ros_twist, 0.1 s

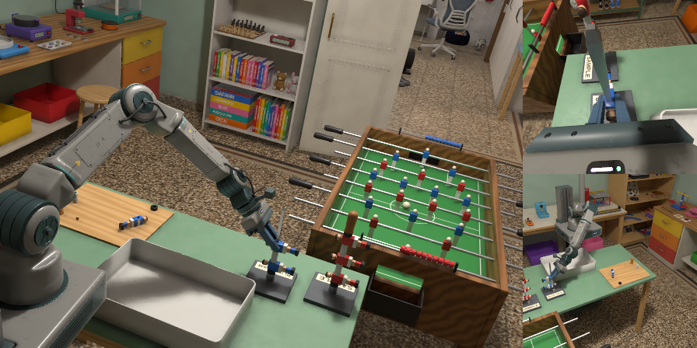R 532 -464 142, -6 -71 -70, -100 9 -1, 17. Base. Camera -711 -593 1011, 87 14 -46, 24 -96 15

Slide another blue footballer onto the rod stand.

twist: {linear: {x: 0.006, y: 0.000, z: -0.002}, angular: {x: 0.00, y: 0.00, z: 0.00}}
gripper: {position: 0.037}
cmd_vel: {linear: {x: 0.000, y: 0.000}, angular: {z: 0.00}}
